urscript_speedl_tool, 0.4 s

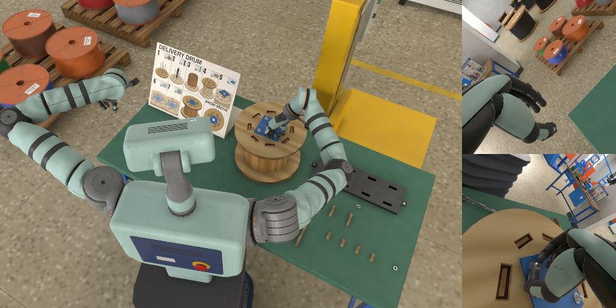R 150 1096 847, 0 100 0, -99 0 -13, 4, tips 14 27 91, 15 50 92, 5 37 62. L -434 940 860, 0 100 0, 83 0 -56, 27, tips 13 -20 104, 18 -59 105, 3 -59 105. Base. Camera 1289, -1 82 57, 100 1 0

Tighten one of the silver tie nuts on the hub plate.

speedl(in_tool([-0.001, 0.001, 0.000, 0.00, 0.00, 0.07]), a=5) # right
rq_move(255) # right
set_thumb([0.005, 0.038, -0.024]) # right
set_index([0.009, -0.034, -0.026]) # right
set_middle([0.000, 0.000, -0.007]) # right
speedl(in_tool([0.000, -0.001, 0.001, 0.00, 0.00, 0.00]), a=5) # left
rq_move(171) # left
set_thumb([0.000, 0.000, 0.000]) # left
set_index([0.000, 0.000, 0.000]) # left
set_middle([0.000, 0.000, 0.000]) # left
set_base([0.000, 0.000, 0.000])
